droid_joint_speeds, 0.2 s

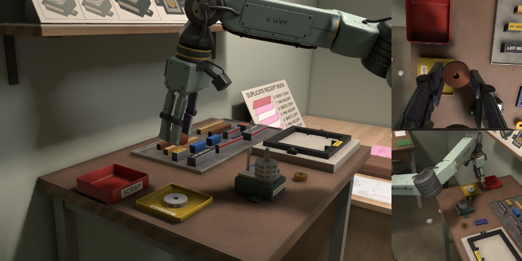R joints 58 110 -77 99 -76 90 -142, 761 -36 134, 22 1 -98, 10 -99 1, 43. Torso joints 553. Camera 260 530 348, 60 -75 -27, -78 -63 1

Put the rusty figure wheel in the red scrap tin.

[-0.52, -0.06, -0.24, -0.32, -0.37, -0.31, 0.07, 0.72, 0.000]
